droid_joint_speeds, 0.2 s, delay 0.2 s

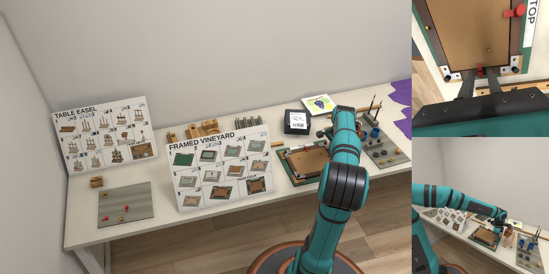R joints 31 -9 124 0 65 52, 462 -246 820, 0 0 -100, 99 11 0, 28. Base. Camera -475 451 2008, 70 -10 -70, -20 -98 -6

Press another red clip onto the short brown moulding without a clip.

[-0.32, -0.09, -0.21, 0.03, 0.27, 0.32, 0.72, 0.000, 0.000, 0.00]
